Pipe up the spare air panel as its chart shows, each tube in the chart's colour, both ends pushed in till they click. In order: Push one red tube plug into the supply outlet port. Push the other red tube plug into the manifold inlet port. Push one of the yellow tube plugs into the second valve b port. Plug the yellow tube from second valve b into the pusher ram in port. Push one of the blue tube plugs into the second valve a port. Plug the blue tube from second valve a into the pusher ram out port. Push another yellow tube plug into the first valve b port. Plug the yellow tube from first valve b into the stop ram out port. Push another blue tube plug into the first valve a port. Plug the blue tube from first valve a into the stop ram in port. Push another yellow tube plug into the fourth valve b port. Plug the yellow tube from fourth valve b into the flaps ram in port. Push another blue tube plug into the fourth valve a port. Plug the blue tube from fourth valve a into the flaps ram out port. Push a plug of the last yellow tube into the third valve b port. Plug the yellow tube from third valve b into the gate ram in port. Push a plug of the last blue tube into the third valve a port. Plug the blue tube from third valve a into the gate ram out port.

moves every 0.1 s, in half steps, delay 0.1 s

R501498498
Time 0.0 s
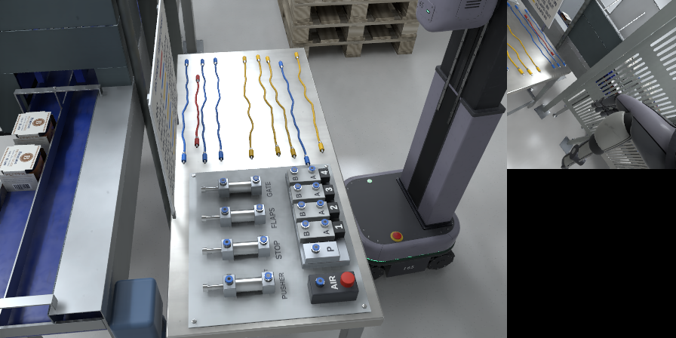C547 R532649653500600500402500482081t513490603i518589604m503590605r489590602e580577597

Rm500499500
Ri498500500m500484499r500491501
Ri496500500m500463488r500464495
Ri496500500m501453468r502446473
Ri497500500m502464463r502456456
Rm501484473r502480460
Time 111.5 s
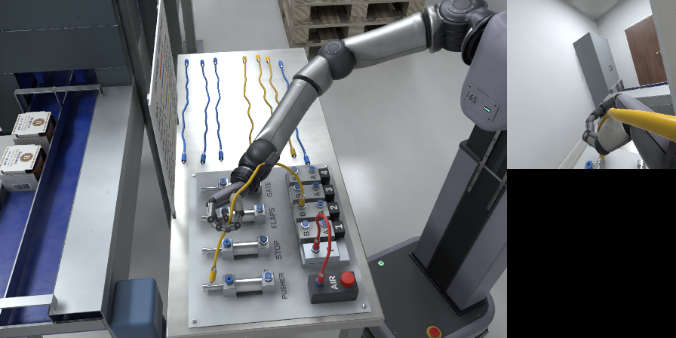C547 R485685386515527405404481480000t512536591i516542592m506538553r491536546e545653486

R512496592510488499500
R512500592515490497500
R513500590515490497500
R512500583515490497500
R510500570514492496500
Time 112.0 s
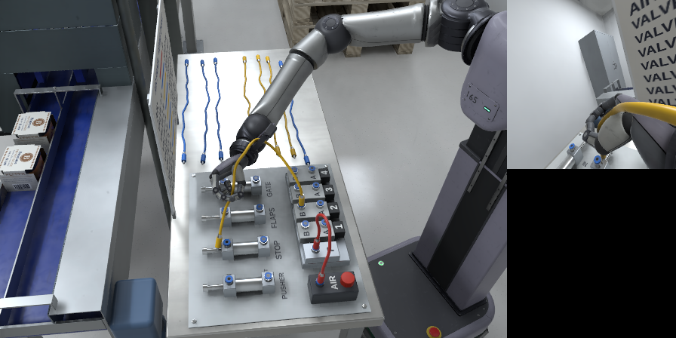C547 R486686404522533408405483472000t512536591i516542592m506538553r491536546e545644501

R507500548
hold
hold
hold
hold
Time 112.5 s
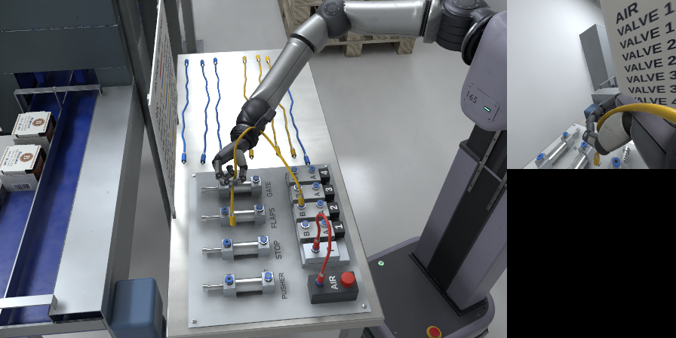C547 R487686412524537410406486469000t512536591i516542592m506538553r491536546e546641504

hold
hold
hold
hold
hold
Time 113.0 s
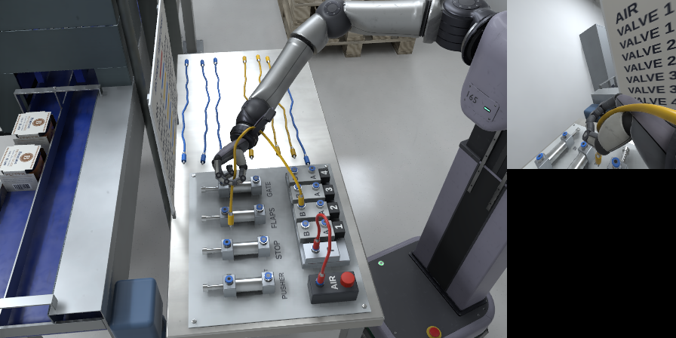C547 R487686412524537410406486469000t512536591i516542592m506538553r491536546e546641504

hold
hold
hold
hold
hold
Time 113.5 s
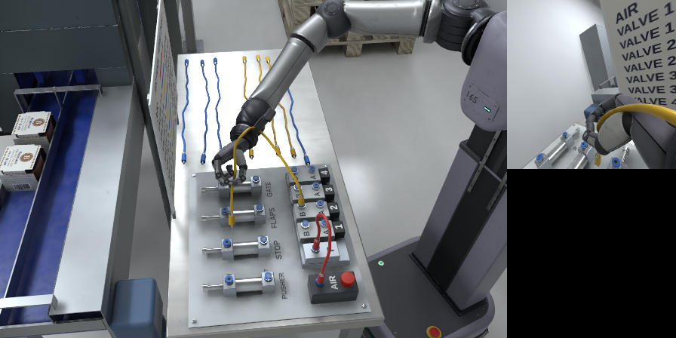C547 R487686412524537410406486469000t512536591i516542592m506538553r491536546e546641504

hold
hold
hold
hold
hold
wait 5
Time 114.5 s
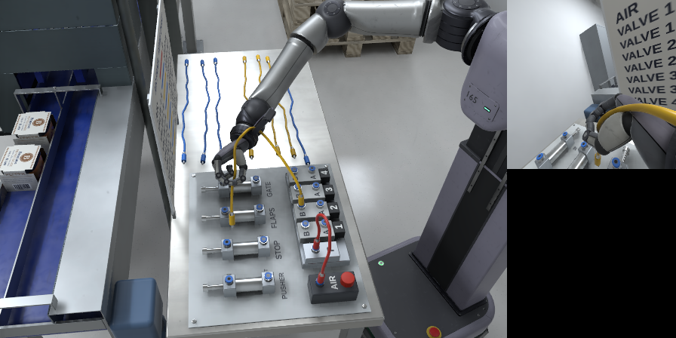C547 R487686412524537410406486469000t512536591i516542592m506538553r491536546e546641504

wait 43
R503492511513508501500
R504488521525518501500
R505482531535526499500
R506484534539530500500
R507484532540530498500
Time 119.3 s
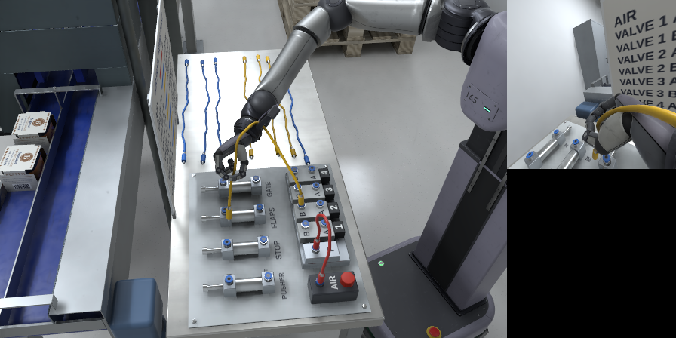C547 R487685416513550415403489479000t512536591i516542592m506538553r491536546e548639511

R508488530542530499500
R510488527540530498500
R509488528542530499500
R507490536544528495500
R506494550544524491500
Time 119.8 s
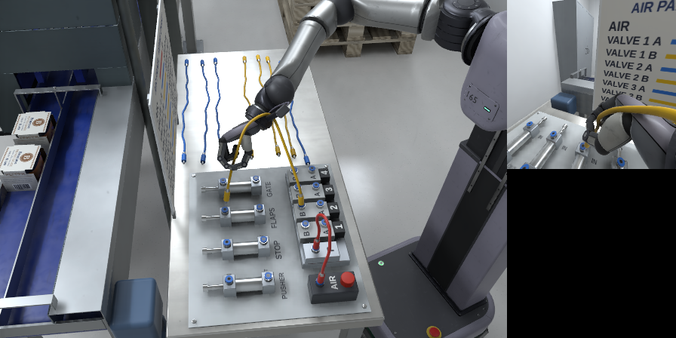C547 R487684423495572431400492499000t512536591i516542592m506538553r491536546e550638516

R505502563545522489500
R507508573546520487500
R507512573547520486500e503480506
R507514568546518485500
R506514566546518485500
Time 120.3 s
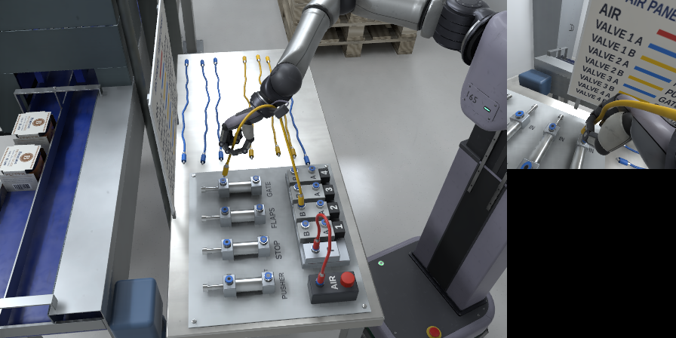C547 R487686437492591458401497513000t512536591i516542592m506538553r491536546e551632517

R506516566546520485500
R504518565546520485500
R505522563546520485500
R504528565546516485500
R504536569547514483500
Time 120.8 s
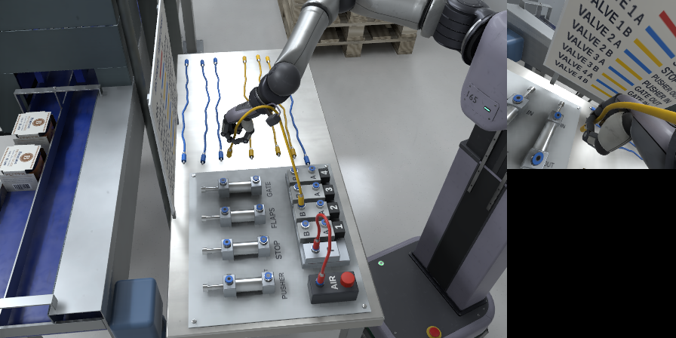C547 R488691451497599490404500527000t512536591i516542592m506538553r491536546e549630514

R505546572547512483500
R505552572547510483500
R502556573547508483500
R503558571547508483500e487522470
R503558571547508483500e487526467
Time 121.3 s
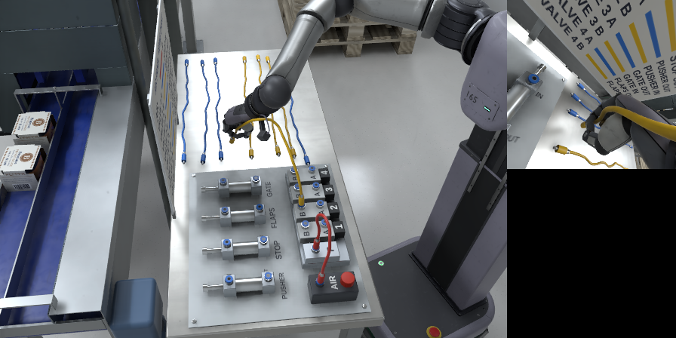C547 R488702467509597522406501534000t512536591i516542592m506538553r491536546e547631509

R503558566546508485500e489530464
R503550559540506486500
R503540548532506488500
R504526530520504493500
R503512515511502497500
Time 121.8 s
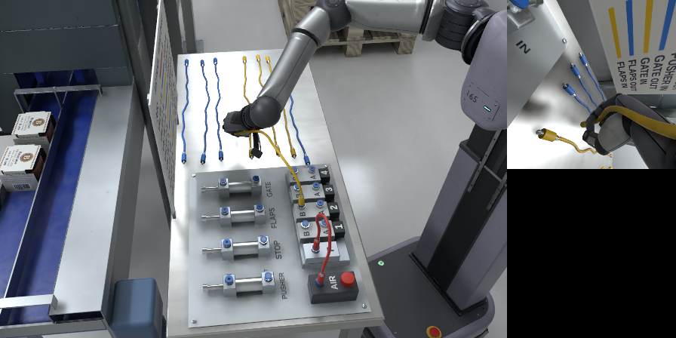C547 R488711479519587545408501538000t512536591i516542592m506538553r491536546e545636503

hold
hold
hold
hold
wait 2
R503498499
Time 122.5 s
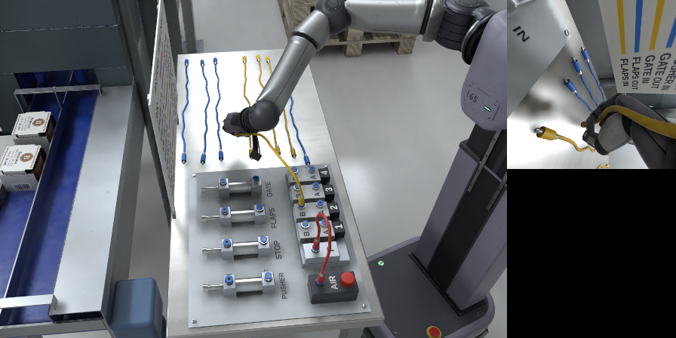C547 R489712480519586547408500538000t512536591i516542592m506538553r491536546e545637502

hold
hold
hold
R503498499
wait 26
R503500499502486501500
R502500501502470501500
R501502503503458499500
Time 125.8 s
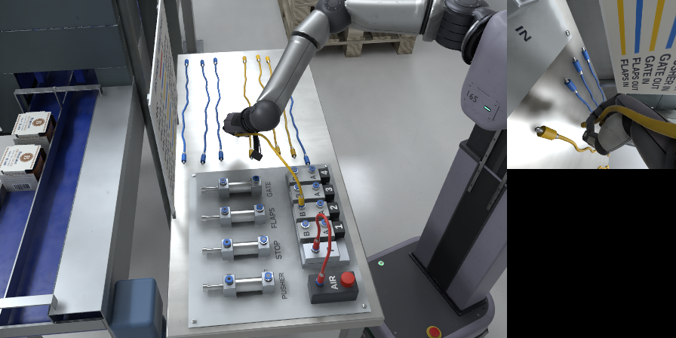C547 R488712480516586548406500533000t512536591i516542592m506538553r491536546e545636504

R501502503503452499500
R501502503503452499500
R501502503503452499500
R498502503502452501500
R498502503500452500500
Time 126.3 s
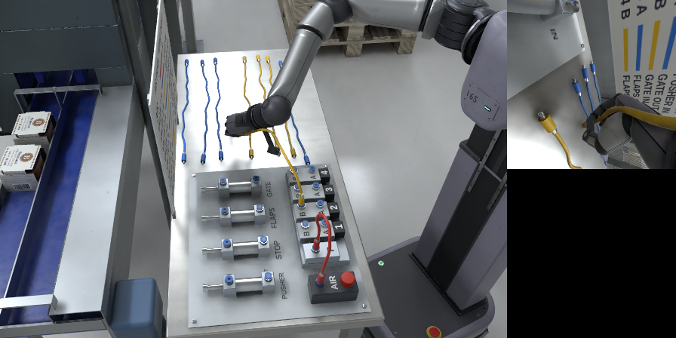C547 R487713481500585552400500500000t512536591i516542592m506538553r491536546e548634511

R500502504498454499500e523498548
R500502504497454498500
R500502504494454499500
R499502506492452498500
R499502506492452498500
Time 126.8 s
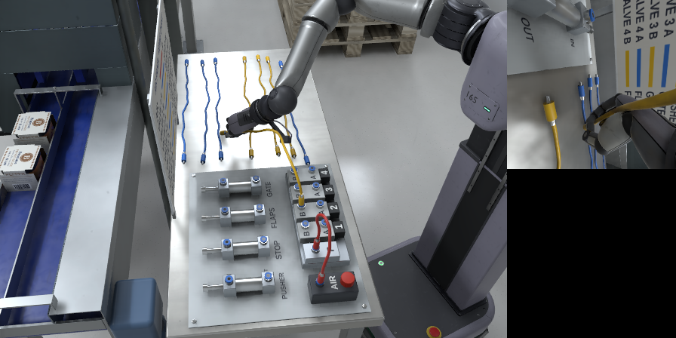C547 R486714482484587548405500468000t512536591i516542592m506538553r491536546e552634521

R497502505492454498500
R499500502496468500500
R502500501497482501500
hold
R501498498
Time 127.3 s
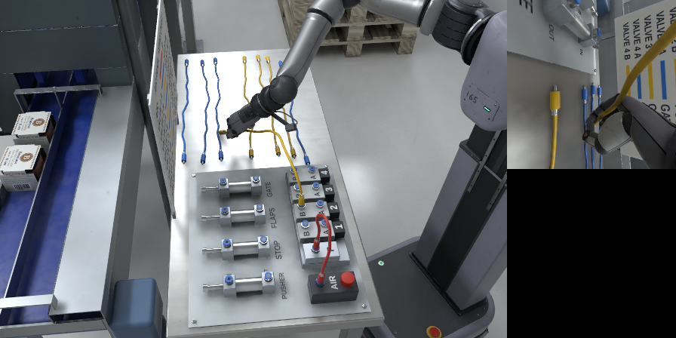C547 R486714483476588541414500449000t512536591i516542592m506538553r491536546e556633526

hold
hold
hold
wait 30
Re493484489
Re488472481
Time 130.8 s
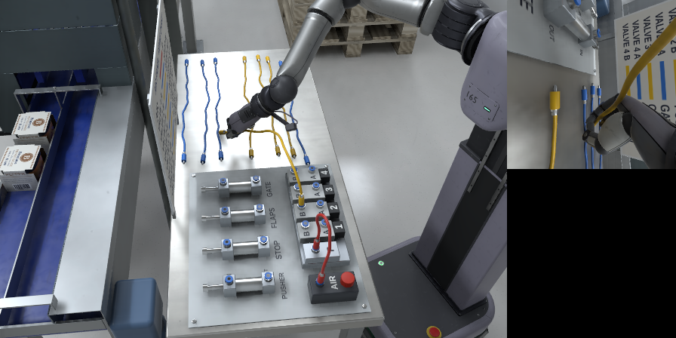C547 R486714483475588540414500449000t512536591i516542592m506538553r491536546e556633526

Re486458476
Re485454470
Re483454465
Re482456460
R500498500497500498500t505513491i503487490m500500501r500500501e485456462
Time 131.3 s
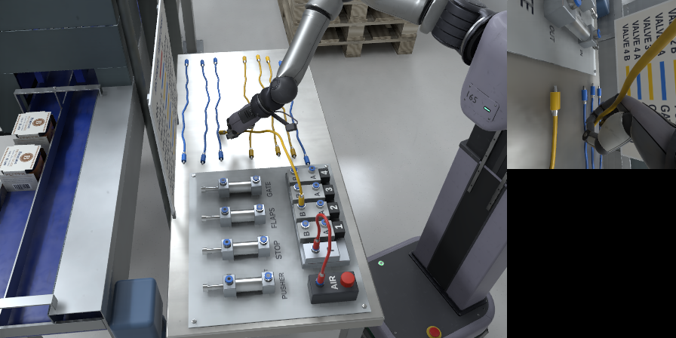C547 R486714483475588540414499449000t512536591i516542592m506538553r491536546e553624520

R500500500490500494500t503503497i501498495m500499504r501499504e492468474
R501500503483502490500t502489500i499512499m499499507r501498506
R500500504480502486500t501483500i498517500m499499509r501497506
R501502505478502485500t501484500i498516501r500499506
R500500504477502487500t500489500i498512500m500500503
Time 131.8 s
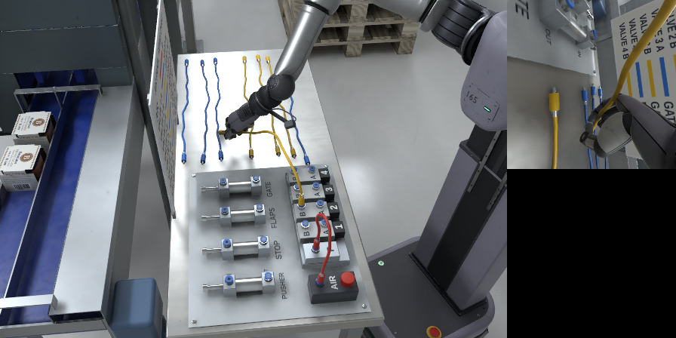C547 R485715483481593532414500449008t514525591i515555591m505537561r492534553e552620517

R501502503477502487500m500500501
R500502504477502487500i499501500
R501502503477502487500
R500502504477502487500
R501502503477502487500i500499500
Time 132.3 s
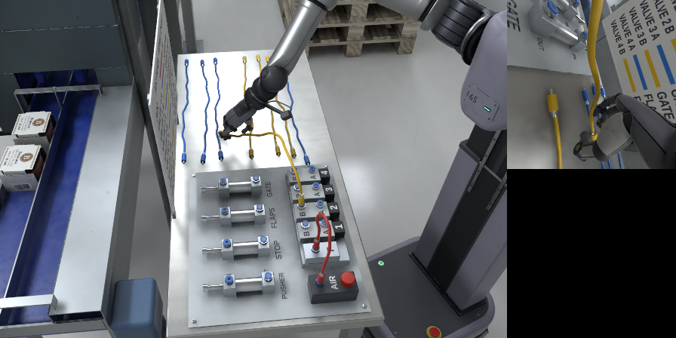C547 R486716484490598518413500451018t514518590i514562591m505537563r492534556e552619517

R500502504477502487500
R497496505481502489500
R491482508488498493500
R481472517495496497500
R467468529498492499500
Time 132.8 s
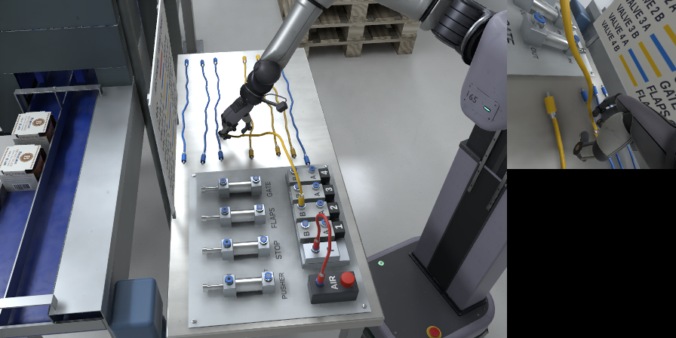C547 R485715485498600505413501451018t514518590i514561591m505537563r492534556e551614511

R459474536500490500500
R456484537500490500500
R464492530500492500500
hold
hold
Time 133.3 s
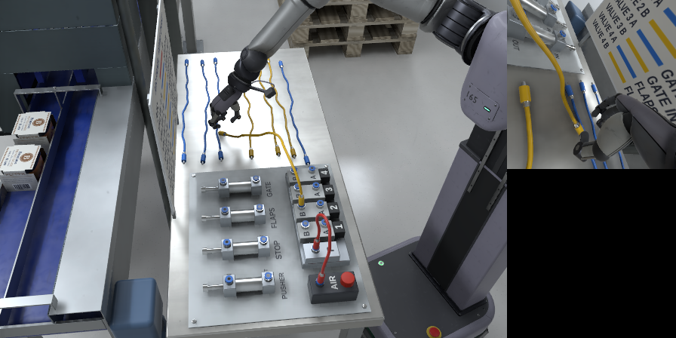C547 R477712491498600504416501446018t514518590i514561591m505537563r492534556e548615503

R499498502
hold
hold
hold
R505498496 B500498500
R508498491 B500496500
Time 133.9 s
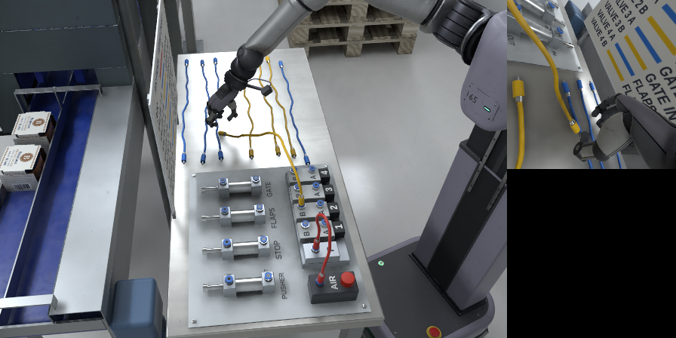C547 R476712492498600504416501445018t514518590i514561591m505537563r492534556e548615503

R512498484 B501492500
R515498478 B501490500
R518498473 B502487500
R519498472 B502486500
R519496467 B502486500
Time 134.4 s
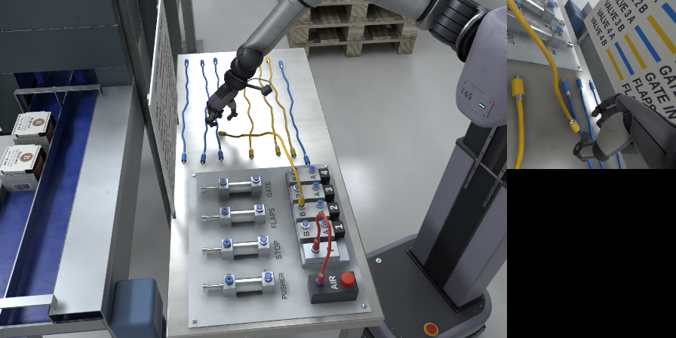C547 R476712493498600504416500445018t514518590i514561591m505537563r492534556e545613509

R518498469 B501487500
R519496472 B501488500
R517498475 B501491500
R513498482 B501494500
hold
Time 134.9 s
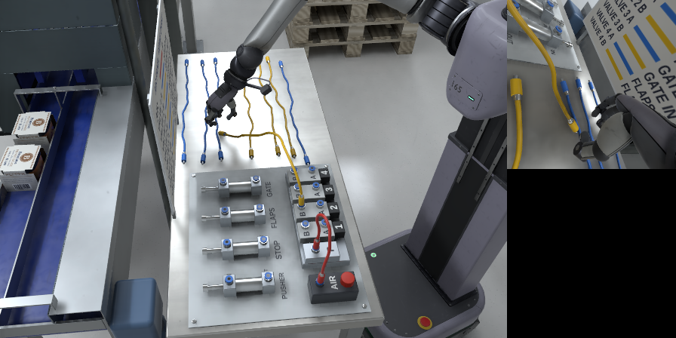C547 R476712493498600504416500445018t514518590i514561591m505537563r492534556e543612515

hold
hold
hold
hold
Rt500503500i500497500
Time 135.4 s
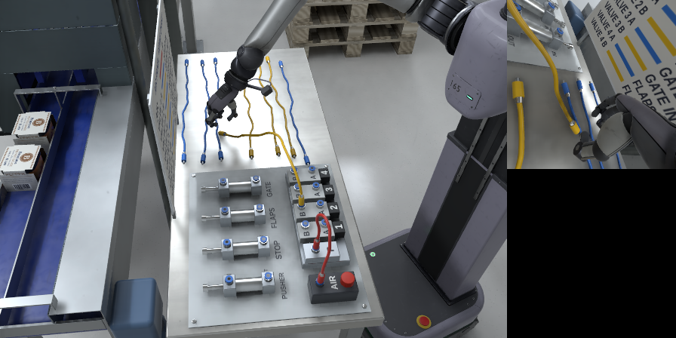C547 R476711492498600504416500445018t514518590i514561591m505537563r492534556e543612515

Rt500503499i500497499m500500499r500500499
Rt500502500i500498500m501500500r500499500
Rt500503499i500496499m500500499r500500499
Rt500500501i500499501m500500501r500500501
Rt500502499i500497499m500500499r500500499
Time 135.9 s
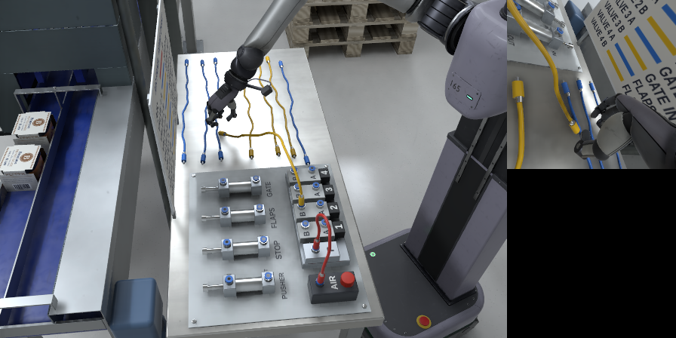C547 R476712492498600504416500445013t514521590i514557591m505537562r492534555e543612515

Rt500500501i500501501m500500501r500500501
hold
hold
Rt500499500
Rr500500499
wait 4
R501494498
hold
hold
hold
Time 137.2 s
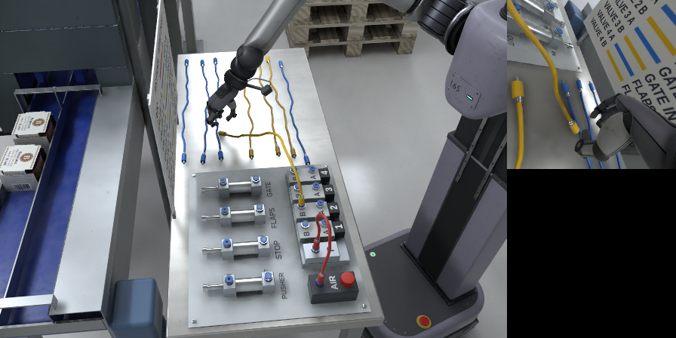C547 R476711492498600504416500445013t514521591i514558592m505537563r492534555e543611515

hold
R502512497500490500500t500501499i500498499m500500499
R503528495501480503500t501504498i501495498m500500498r500500499
R503542495501474503500t500502499i500498499m500500499r500500501
R502548497501478503500t501504499i501496499m500500499r500500499
R502544497500484500500t500500501i499501501m500500501r500500501
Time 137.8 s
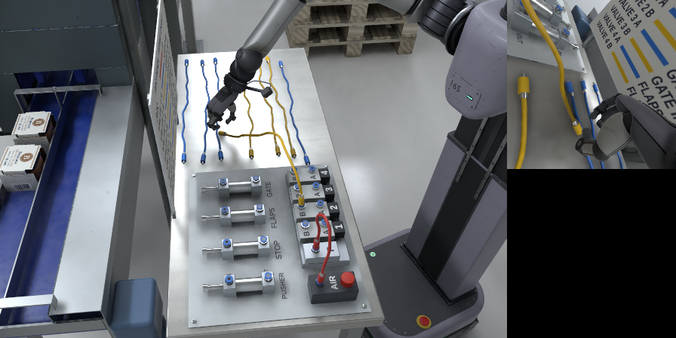C547 R476716491497600504422500437009t514523589i515555591m505536561r492534555e542617516

R502536497500492500500t500499501
R501522498
hold
hold
hold
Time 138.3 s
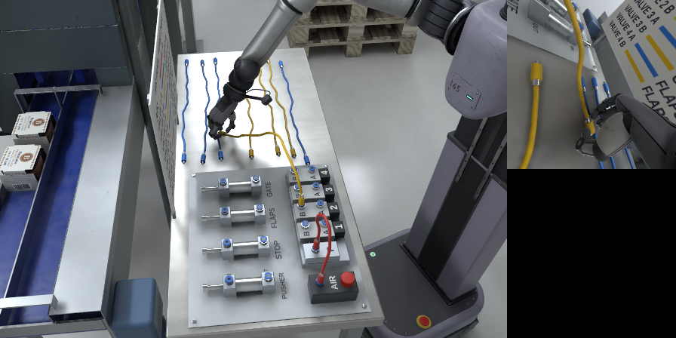C547 R476722491497600504425500434010t514523590i514555591m505536562r492534556e541622516

hold
hold
hold
R501500498
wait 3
Rt500504500i500496500
Rt500505500i500495500
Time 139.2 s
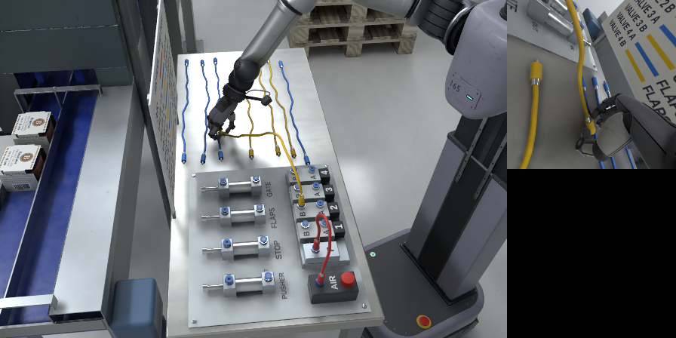C547 R476722491496600504425500434009t514523590i514555592m505536562r492534556e541622516

hold
Ri500495500
Ri500495500
Rt500499499i500498498
Rt501505497i501494496m500500498r500500498
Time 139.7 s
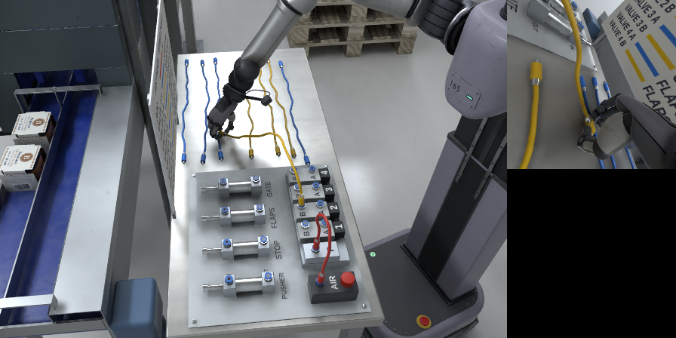C547 R476722491496600504425500434004t514526591i515549592m505536562r492534556e541622516

Rt502511494i502490493m500500497
Rt502513494i502489494r500500497
Rt502513494i503488494m500500497
Rr500500498
Rt501513494i502487493m500500497r500500498
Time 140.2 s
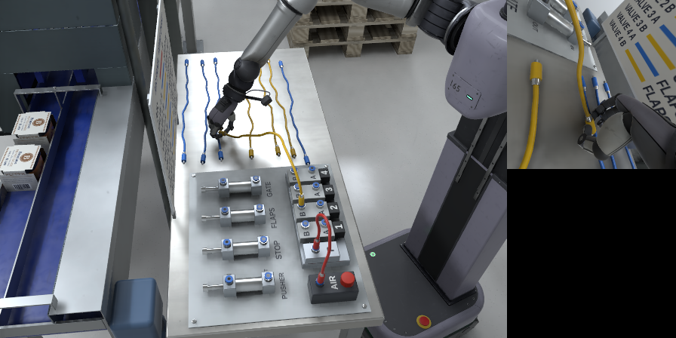C547 R476722491496600504425500434001t515528589i515548591m505537558r492534552e541622516

Rr500500498
hold
Rm500500498r500500498
hold
hold
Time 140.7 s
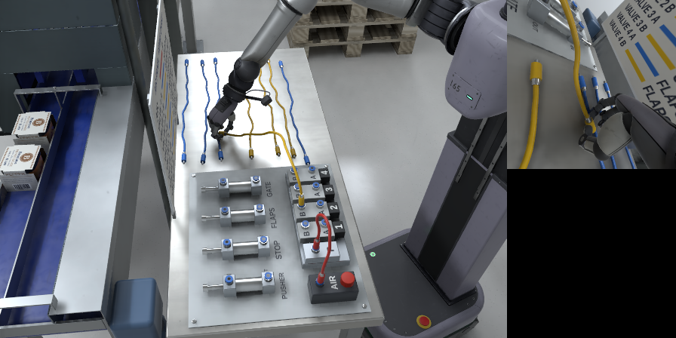C547 R476722491496600504425500434001t514529589i518548592m505537555r492534550e541622516

R502480497t503513494m500501498r500501498
R503464490497500501500
R507446472488502500500
R512442447479506497500
R517444418468510495500i501487492m500500499r500501499
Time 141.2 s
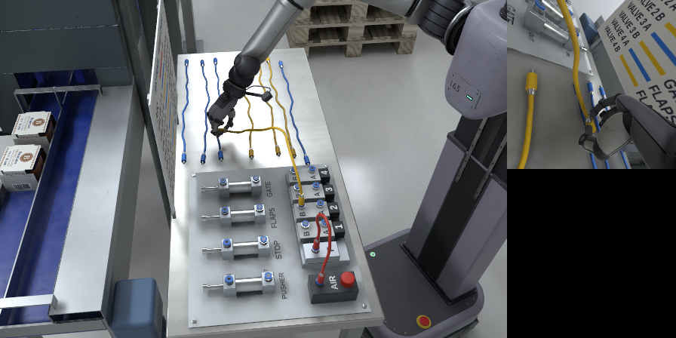C547 R476715487497600499424497435001t514529590i518548592m505538553r492535548e542617516

R521448392461514496500
R523456375457516494500
R523458368456518493500
R522462365456518493500
R522464365457520491500
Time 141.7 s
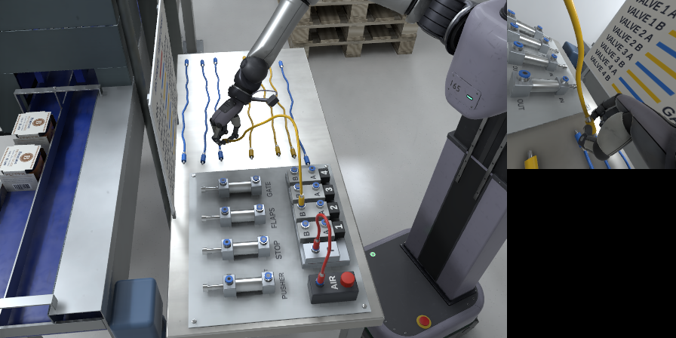C547 R481707462500596472417484446001t514529590i515548592m505538552r492536547e544620522

R521464367457520491500
R516464368458522492500
R510468370458524492500
R505474367458528490500
R498482363459528488500
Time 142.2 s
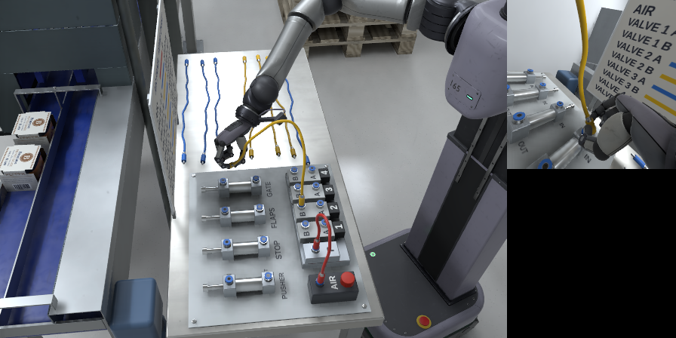C547 R484701434500584446409477465001t514529590i515548592m505538552r492536547e544642524

R494490358459530488500
R492496357460530486500
R493500355461530484500
R496502355462528483500
R501504353464526482500
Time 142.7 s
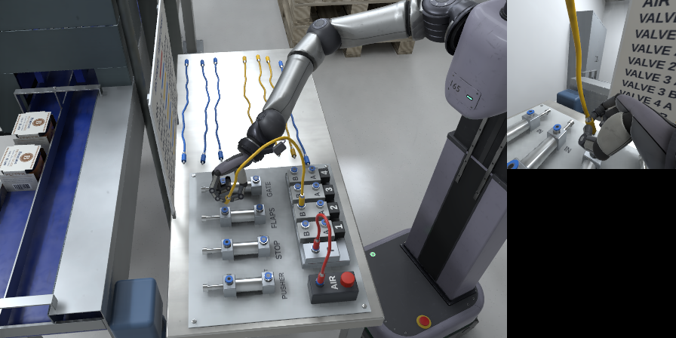C547 R482699406495567426402481489001t514529590i515548592m505538552r492536547e543660505

R506506353466518478500e521556362
R511506356469510478500
R512506366473504480500
R513506381479502484500
R512512407485500489500
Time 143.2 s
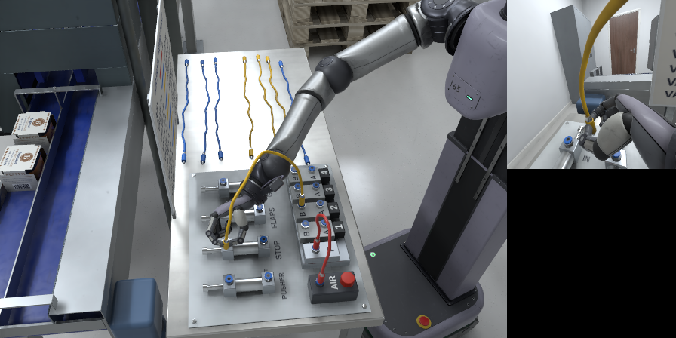C547 R483700378498551414400495500001t514529590i515548592m505538552r492536547e547666478

R510520434
R508518463t504512494
hold
R502502492
hold
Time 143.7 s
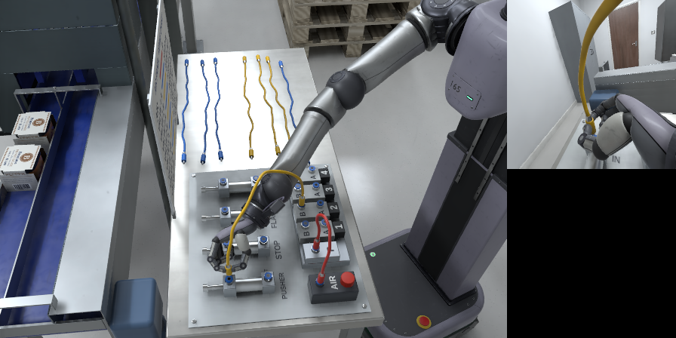C547 R484703370499548412400498500001t516529590i515548592m505538552r492536547e551665467

hold
R503498499
hold
hold
R502506501503502502500
R503514502507502504500
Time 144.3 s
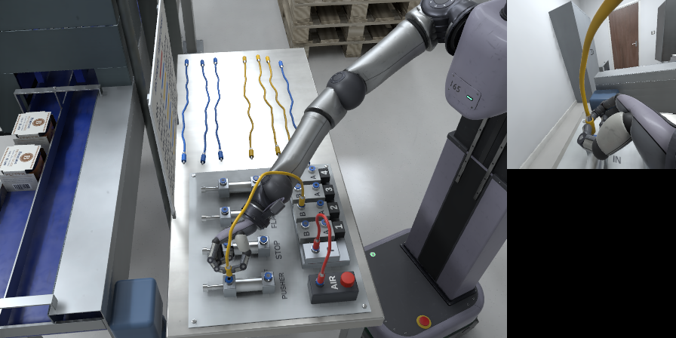C547 R484703369499548412400497500001t516529590i515548592m505538552r492536547e551665466

R503518502
R504514500
R503512499
R503512499
R502514501
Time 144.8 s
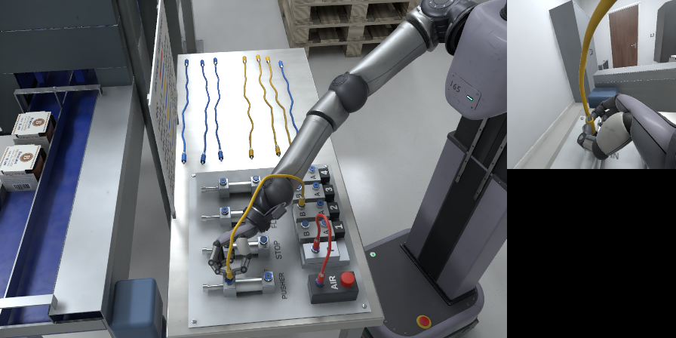C547 R484706370498550414400496500001t516529589i515548592m505538552r492536547e552666465

R504520500
R504520500t500512495i503487491
hold
hold
hold
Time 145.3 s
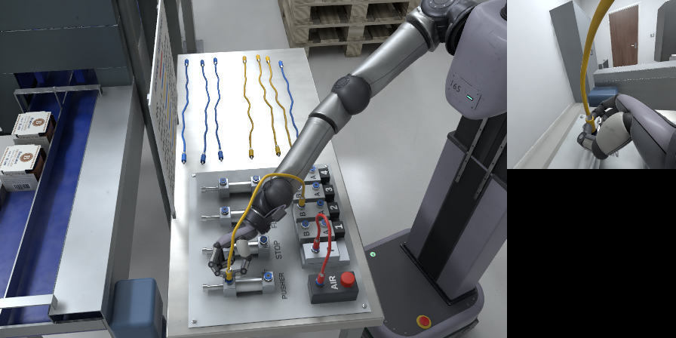C547 R485708370497550413400495500001t516529589i515549592m505538552r492536547e553667464

hold
hold
R503504499t500509497i502488492
R503500499500502500500t500503499i501495498
Rt500499500i499501500
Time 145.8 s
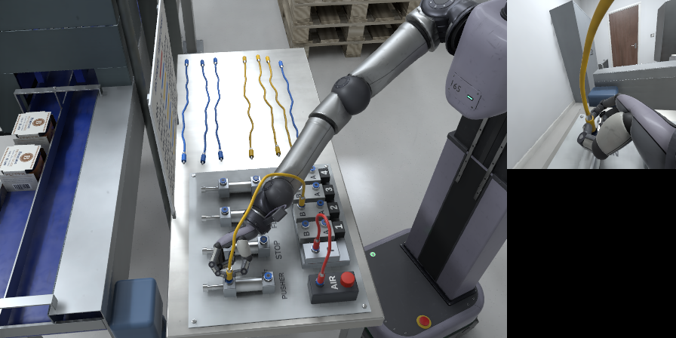C547 R485708370497550414400495500001t516529589i517548592m505538552r492536547e553667464

R502498501t500498500i498502500
R502490501501500498500t500497501i499503500
R501480503503500495500t500497500i499503500
R501472503506498494500
R502472504507498492500i500502500
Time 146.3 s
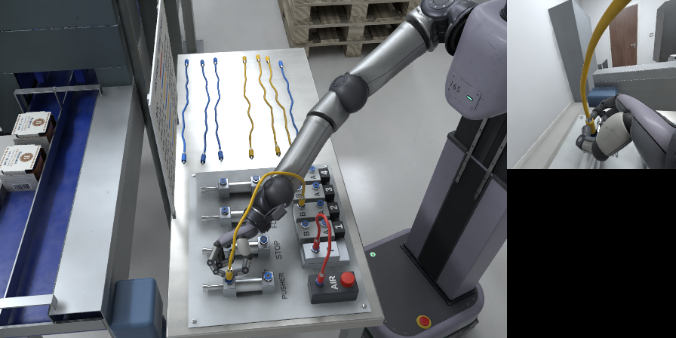C547 R485706370498551414400497501007t516525589i515553592m505538552r492536547e551665466

R502480504t499500501i500502500m500499505r500499504
Rm500499507
Rt499500501m500499507r500499504
Rm500500505r500499505
Rm500500503
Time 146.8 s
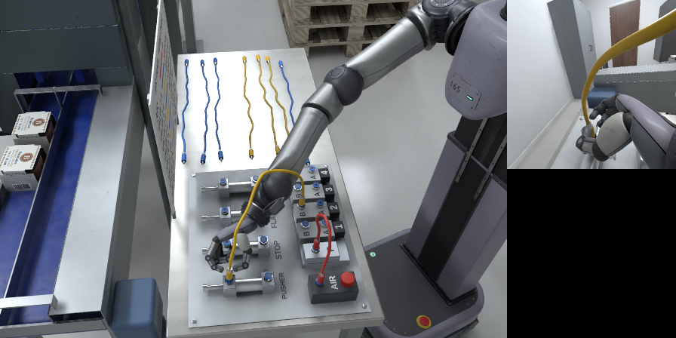C547 R485704370500553415400500500008t515525590i515555592m505536560r492534552e549663468

Rr500499503
Rm500500501r500500502
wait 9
R504498500t499503500i500496499
Rt499504500i500494499
R504498500499500497500
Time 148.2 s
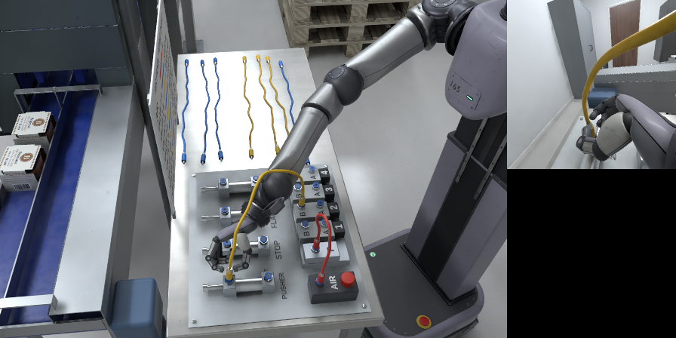C547 R485704370500553415400500500005t514527590i515552592m505536562r492534556e549663468

Ri500495500
Rt500501500i500495500
Rt500501500
R503498499t500498500i500499500
Rt501503499i501496498r500500499
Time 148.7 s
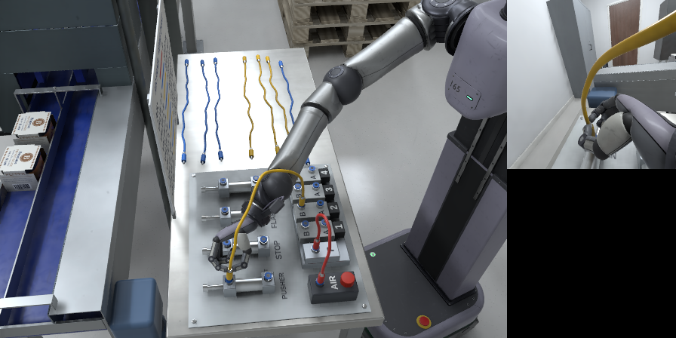C547 R485703370500553415400501500001t514528590i515547592m505536562r492534556e549662468

R501498498t501507497i501493496m500500498r500500497
R498498496t501510496i502491495m500500497
R499502497i502491495
R501506498m500500497r500500498
R502512501i501491495m500500497r500500498
